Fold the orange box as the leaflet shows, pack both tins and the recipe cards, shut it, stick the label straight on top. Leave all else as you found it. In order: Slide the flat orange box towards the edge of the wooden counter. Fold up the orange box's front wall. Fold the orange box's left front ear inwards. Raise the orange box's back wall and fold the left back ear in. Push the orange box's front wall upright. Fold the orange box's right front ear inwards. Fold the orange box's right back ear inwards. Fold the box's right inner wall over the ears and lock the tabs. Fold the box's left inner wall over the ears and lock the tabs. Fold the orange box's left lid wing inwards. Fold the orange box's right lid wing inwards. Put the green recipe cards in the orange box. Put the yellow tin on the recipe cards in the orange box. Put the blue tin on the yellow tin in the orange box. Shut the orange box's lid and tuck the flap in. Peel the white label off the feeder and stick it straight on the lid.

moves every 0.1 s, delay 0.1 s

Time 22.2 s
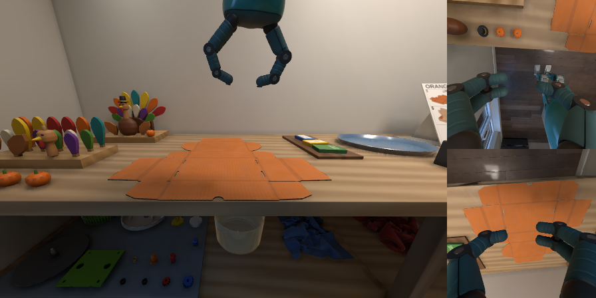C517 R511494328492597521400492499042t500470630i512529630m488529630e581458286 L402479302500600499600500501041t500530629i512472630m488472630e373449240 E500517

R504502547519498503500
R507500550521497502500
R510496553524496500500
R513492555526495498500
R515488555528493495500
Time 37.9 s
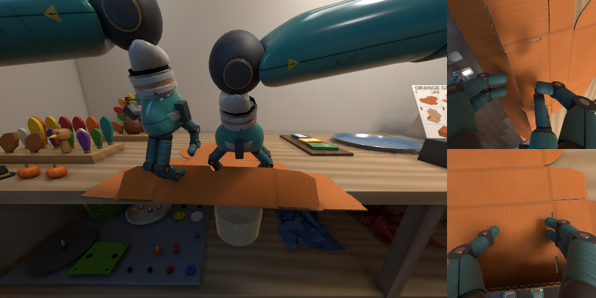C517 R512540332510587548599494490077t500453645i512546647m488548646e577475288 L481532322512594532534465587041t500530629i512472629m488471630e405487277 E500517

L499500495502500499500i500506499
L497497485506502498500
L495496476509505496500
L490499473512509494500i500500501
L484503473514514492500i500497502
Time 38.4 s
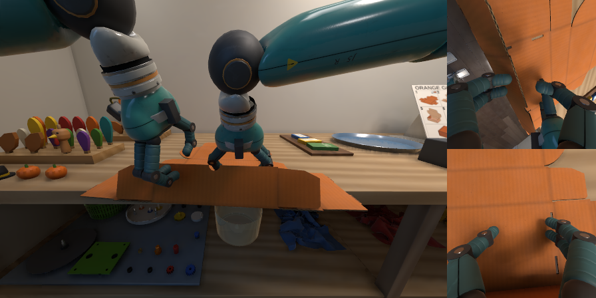C517 R512540332510587548599494490077t500453645i512547647m488548646e577475288 L479530312520588544538452579038t500530629i512478628m488471630e395489271 E500517

L482505476513519492500i500496502e450500456
L482505482511522492500i500496502e453492452
L482505488508525493500i500496501e459485452
L482505492506527493500e468478457
L485503495505525494500i500498500e478475469
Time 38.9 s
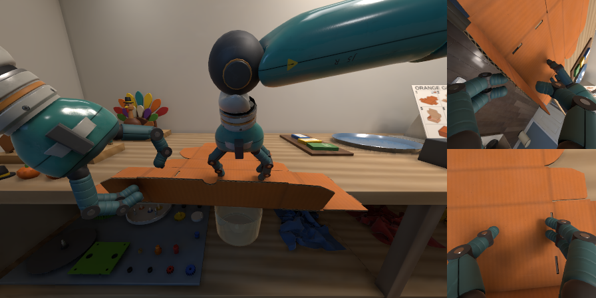C517 R512540332510587548599494490077t500453645i512547647m488549646e577475288 L470531302552574543556432548041t500530629i512472630m488471630e373483246 E500517

Re498504501 L488503496504522495500e487476480
L489503497503521496500i500499500e493483487
L489502498502521498500e496497491
L491503496501522499500e498513495
L492503495500524499500e501521499
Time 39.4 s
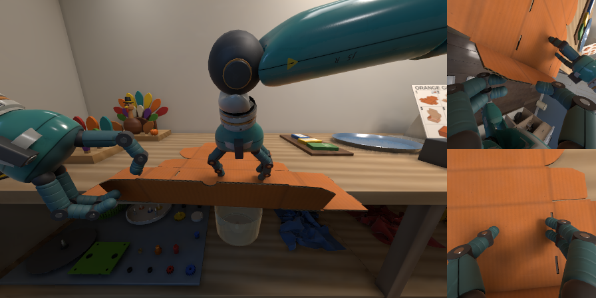C517 R512540332510587548599494490077t500453645i512547647m488549646e577474288 L464532299570568522565427519042t500530629i512471630m488471630e368479238 E500517

L492503494499525499500
L494501495500522499500
L496502496500516500500
L498502499500510500500
hold
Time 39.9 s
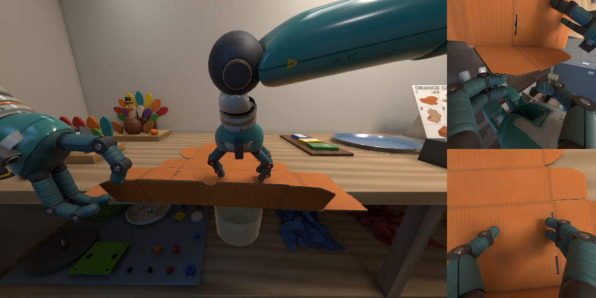C517 R512540332510587548599494490077t500453645i512547647m488549646e577474288 L461533296574567497567426496042t500530629i512471630m488471630e370486241 E500517

L500501501
hold
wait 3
L500503501
hold
L500502501
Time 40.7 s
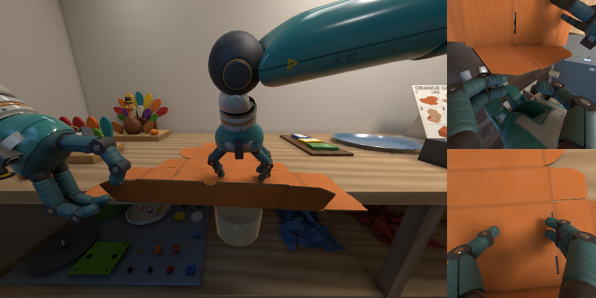C517 R512540332510587548599494490077t500453645i512547647m488549646e577474288 L461533295574567496567426496042t500530629i512471630m488471630e370486241 E500517

hold
hold
L499500506
L498498512
L499495521
L502492528499501500500
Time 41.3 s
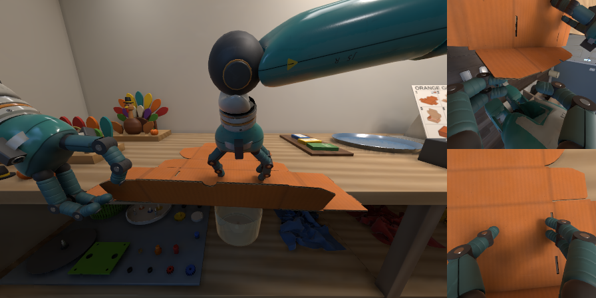C517 R512540332510587548599494490077t500453645i512547647m488549646e577474288 L461533299574567496567426496042t500530629i512471630m488471630e372487244 E500517

L508490529
L515490529
L521491527
L526493524
L529496518i500501500
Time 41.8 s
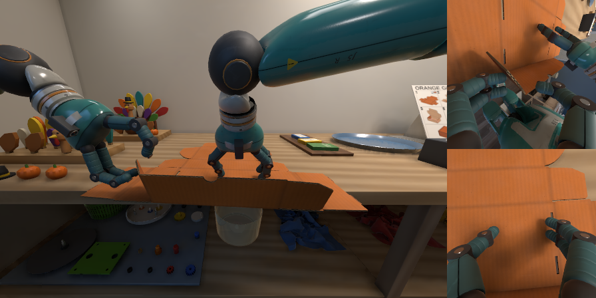C517 R512540332510587548599494490077t500453645i512547647m488549646e577474288 L468527313574567495567426496042t500530629i512470631m488471630e382489258 E500517

L530500511
L530503502
L529507492
L525510484
L519512482m500501501
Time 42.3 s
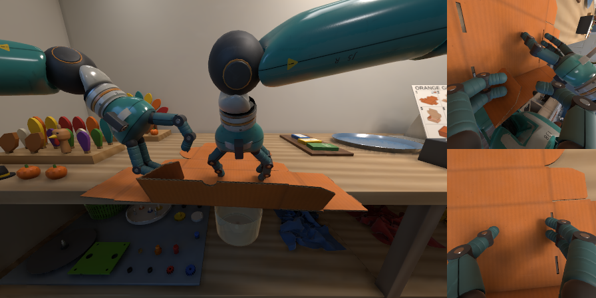C517 R512540332510587548599494490077t500453645i512547647m488549646e577474288 L484528314574567495567426495042t500530629i512471631m488470630e389492264 E500517

L512511485
L507508490
L503505496
L501503499
hold
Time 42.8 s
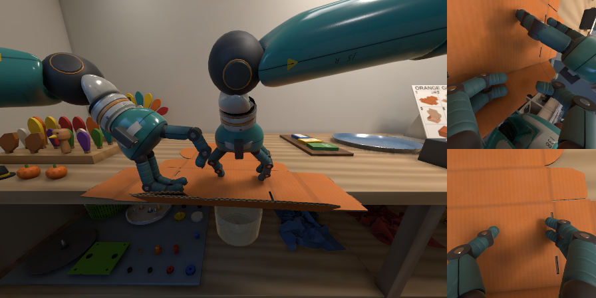C517 R512540332510587548599494490077t500453645i512547647m488549646e577474288 L489532308574567495567426495042t500530629i512471631m488471631e388493263 E500517

hold
hold
L497498506
L492493511
L484487516m500499500
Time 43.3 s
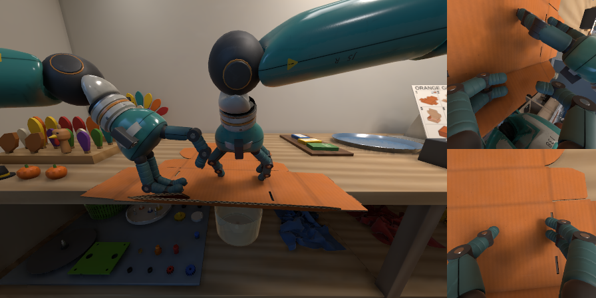C517 R512540332510587548599494490077t500453645i512547647m488549646e577474288 L488531309574567495567426495042t500530629i512471631m488472631e388492263 E500517

L477484518
L470486515500500501500
L465489509500500503500
L464493501501499507500e484481488
L466497496501500510500
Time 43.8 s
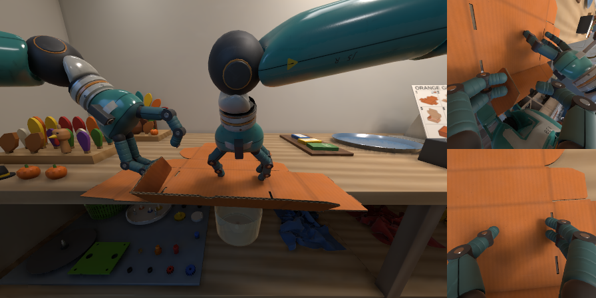C517 R512540332510587548599494490077t500453645i512547647m488549646e577474288 L472524315571570496570428495042t500530629i512471631m488471631e382485259 E500517

L472500503500500513500
L478503515500500514500
L483506529501500514500
L488509538501500514500
L492510542500500514500
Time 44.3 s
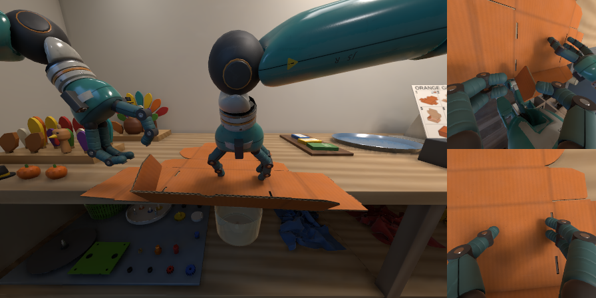C517 R512540332510587548599494490077t500453645i512547647m488549646e577474288 L458525322552585497585447494042t500530629i512471631m488471631e387479265 E500517

L495511542500500513500
L499514541501500511500
L502517541501500509500
L504519539501500508500
L504518536501500507500
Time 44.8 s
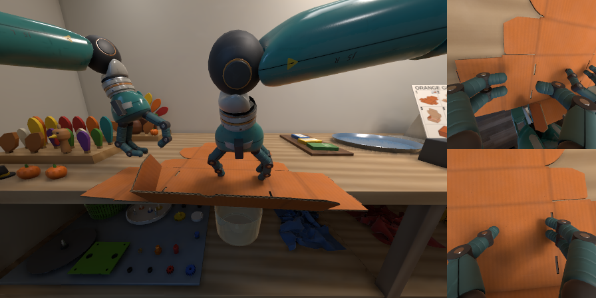C517 R512540332510587548599494490077t500453645i512547647m488549646e577474288 L456532344534594497594466494042t500530629i512471631m488471631e408479280 E500517

L503514527501499505500
L502509518501499504500
L501505510
L501503504
L500502502500500500500
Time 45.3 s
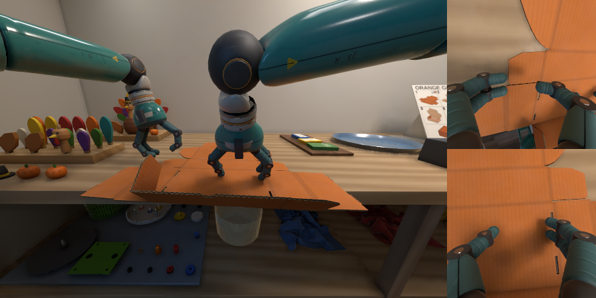C517 R512540332510587548599494490077t500453645i512547647m488549646e577474288 L457537355527596499596473494042t500530629i512471631m488471631e420479284 E500517

hold
hold
L501504501
L500508502
L500512503
L500515503
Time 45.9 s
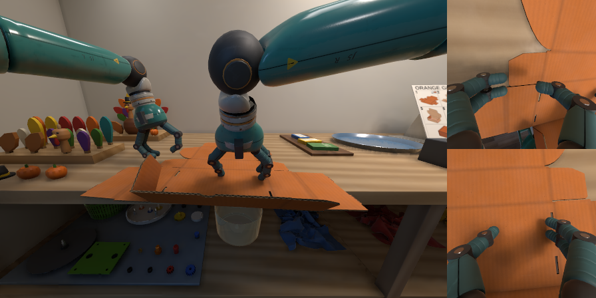C517 R512540332510587548599494490077t500453645i512547647m488549646e577474288 L457538355527596499596473494042t500530629i512471631m488471631e421480285 E500517

L502514503
L505510502
L507506502
L508502501
L508499501500500499500
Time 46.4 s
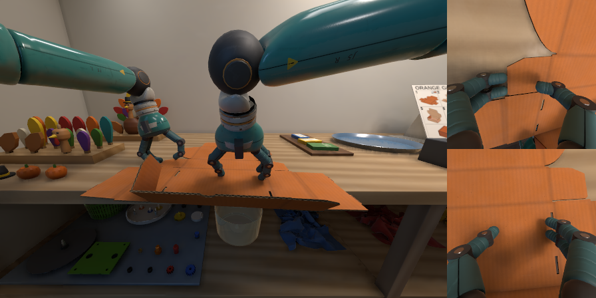C517 R512540332510587548599494490077t500453645i512547647m488549646e577474288 L459543356527596499596473494042t500530629i512471631m488471631e424482285 E500517

L507496501500501498500m500501500
L507492501499501495500
L507489501499500491500i500504499m500504499
L508487501499500487500m500506499
L509486500499500484500i500507498m500507498
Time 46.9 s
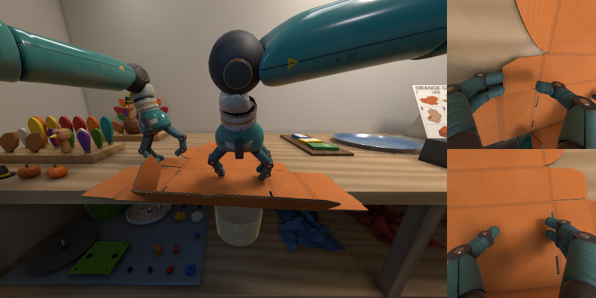C517 R512540332510587548599494490077t500454645i512547647m488549646e577474288 L461539356535594498594465495047t500530629i512466632m488466632e422482285 E500517

L511487500499501483500m500508498
L512489500499501481500i500509498m500509498
L515490500498501481500m500509499
L516492500498501483500i500508500m500509500
L520496501499501489500
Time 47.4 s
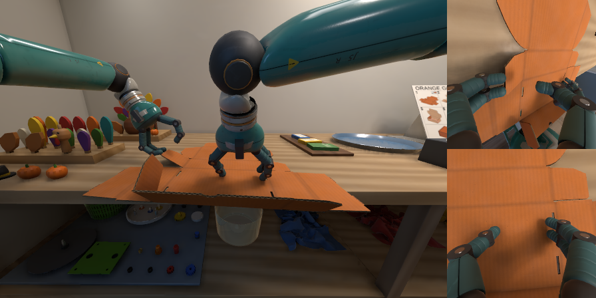C517 R512540332511587548599494490076t500455644i512547647m488551646e578474288 L463530356561579497579439495040t500530629i512473628m488472628e420483284 E500517

L521501503t500496501i500503503
L521506505500500504500t500490500i500502504m500502504
L518509505500500511500t500495500i500497503m500502503
L510502505501500513500t500496500m500498502
L506503504501500513500t500497500
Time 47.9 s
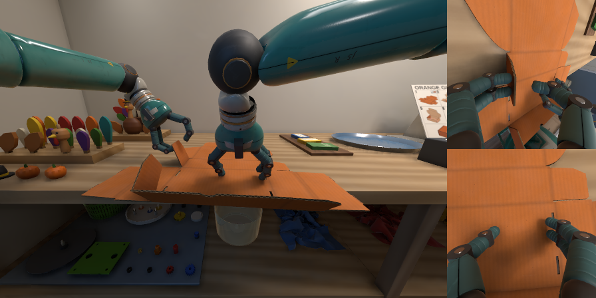C517 R512540332510587548599494490077t500455644i512547647m488550646e577474288 L472530357557582496582443494028t500523629i512478630m488479630e426481286 E500517

L503504503501500513500t500500499i500501500m500501500
L502505503501500512500t500498498i500505499m500505498
L502505503500500511500t500495497i500507498m500508497
L501505502500499511500i500507498
L501504502501500511500t500495498i500505498m500505498
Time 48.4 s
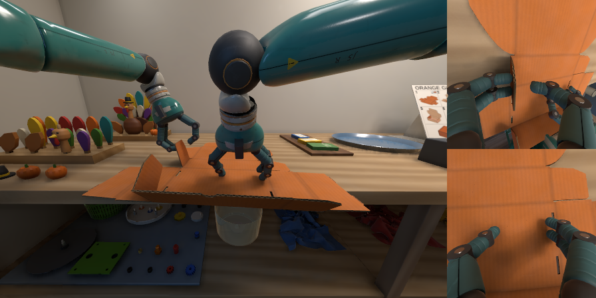C517 R512540332510587548599494490077t500455644i512547647m488550646e577474288 L473532358537593498593463494021t500519627i512481629m488481629e432478287 E500517

L501504502501500510500m500504499
L501504503500500510500t500495499i500505499m500506499
L501503502500500510500t500495499i500505499m500506499
L500503502500500509500t500495499i500505499m500506499
L499503502500500508500t500496499i500505499m500505499
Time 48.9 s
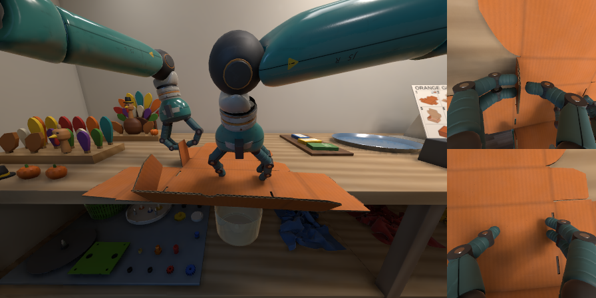C517 R512540332510587548599494490077t500455644i512547647m488550646e577474288 L472534358519598499598481494008t500512626i512488628m488488628e439475288 E500517

L499503502500500508500t500496499i500505499m500505499
L500503502501500508500t500496500i500504500m500505500
L500503502501500508500t500496500i500504500
L500503502500500507500i500504500m500505500
L500503502500500505500t500496499i500505499m500506498
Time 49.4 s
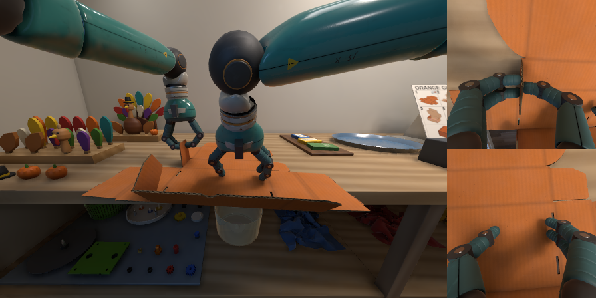C517 R512540332510587548599494490077t500455644i512547647m488550646e577474288 L471534358504600500600496494000t500508626i512492628m488492628e446474288 E500517

L499504502500500504500t500495499
L499504502i500505498
Lt500494498m500506498
Li500506498
Lm500507497
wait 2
L500503501502500500500
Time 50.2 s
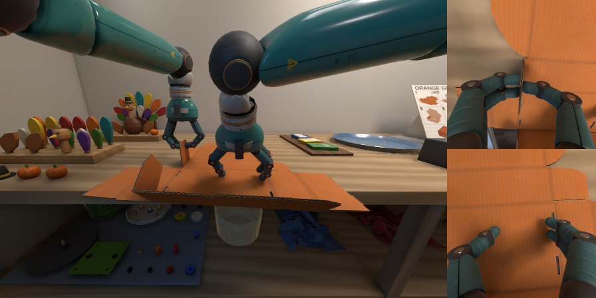C517 R512540332510587548599494490077t500455644i512547647m488550646e577474288 L471534358499600501600501493000t500508627i512493629m488492629e447473288 E500517

L500501498506500500500
L500499495509500499500
L500497491511500498500
L500497488513500498500
L500497485514501499500
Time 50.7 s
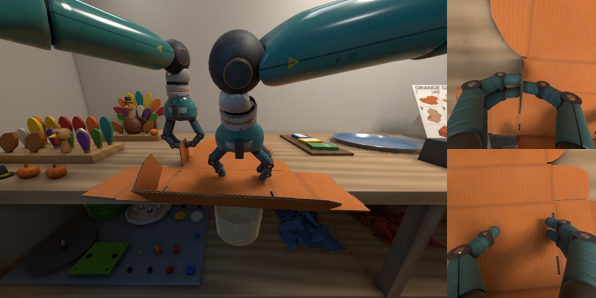C517 R512540332510587548599494490077t500455644i512547647m488550646e577474288 L472532356500599517600501493000t500508627i512493629m488493629e425471286 E500517

L499499482511501499500
L499500481508500499500t500493496i500507496m500507496
L499503480506500499500
L499506480505500499500
L499508480505500499500
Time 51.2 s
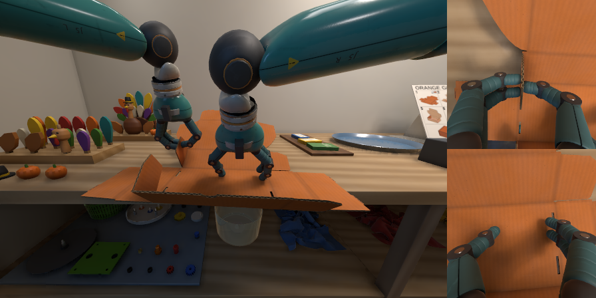C517 R512540332510587548599494490077t500455644i512547647m488550646e577474288 L471530347501593535600501493000t500508627i512493629m488493630e411469281 E500517

L499511480505501499500
L499514482504501499500
L499516483504500500500
L499517486504500500500
L499518490
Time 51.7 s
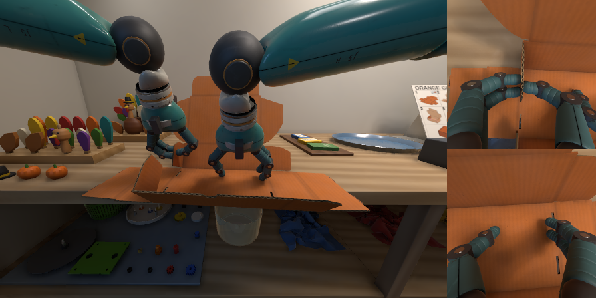C517 R512540332510587548599494490077t500455644i512547647m488550646e577474288 L471534338502589546600501493000t500508627i512493628m488493630e404471278 E500517

L500516494500500500500
L500514497500500500500
Li500507498m500508496
hold
hold
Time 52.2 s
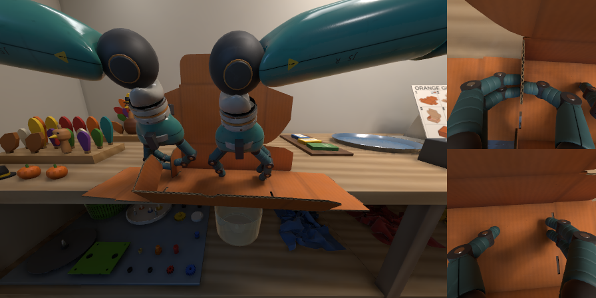C517 R512540332510587548599494490077t500455644i512547647m488550646e577474288 L471538335503588548600501493000t500508627i512492629m488493630e403473277 E500517

R502514500t500497501m500497501 Lt500492496i500508497m500509495
R503510500t500503497i500496498m500494501 Lt500488493i500511494m500512492
R503504500498501498500t500509492i500488488m500486491 L499507502
R503496500t500513486i500487486m500487490
R501484499499502501500t500512488i500488487m500485486 L499507501m500513492
